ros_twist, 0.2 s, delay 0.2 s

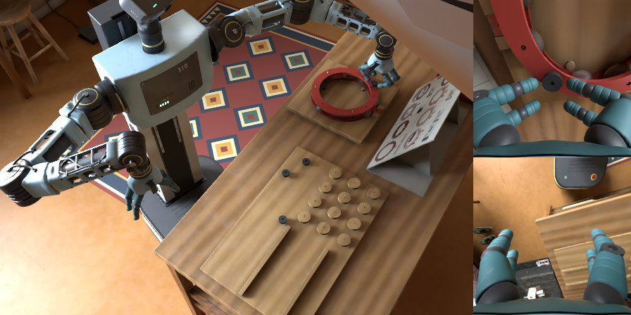R 355 -240 214, 0 0 -100, 0 100 0, 112, tips 19 -66 131, 19 66 131, -19 66 131, -19 -66 131. L 379 666 55, 0 0 -100, -99 -10 0, 34, tips 19 25 109, 19 -25 110, -19 -25 109, -19 25 109. Base. Camera 1030 -386 1248, -49 31 -81, 62 78 -7

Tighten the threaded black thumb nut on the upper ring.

right_twist: {linear: {x: 0.000, y: 0.000, z: 0.000}, angular: {x: 0.00, y: 0.00, z: 0.00}}
right_gripper: {position: 0.112}
right_thumb: {thumb_x: 0.000, thumb_y: 0.000, thumb_z: 0.000}
right_index: {index_x: 0.000, index_y: 0.000, index_z: 0.000}
right_middle: {middle_x: 0.000, middle_y: 0.000, middle_z: 0.000}
right_ring: {ring_x: 0.000, ring_y: 0.000, ring_z: 0.000}
left_twist: {linear: {x: -0.020, y: -0.037, z: -0.002}, angular: {x: 0.01, y: 0.00, z: 2.24}}
left_gripper: {position: 0.034}
left_thumb: {thumb_x: 0.000, thumb_y: 0.000, thumb_z: 0.000}
left_index: {index_x: 0.000, index_y: 0.000, index_z: 0.000}
left_middle: {middle_x: 0.000, middle_y: 0.000, middle_z: 0.000}
left_ring: {ring_x: 0.000, ring_y: 0.000, ring_z: 0.000}
cmd_vel: {linear: {x: 0.000, y: 0.000}, angular: {z: 0.00}}
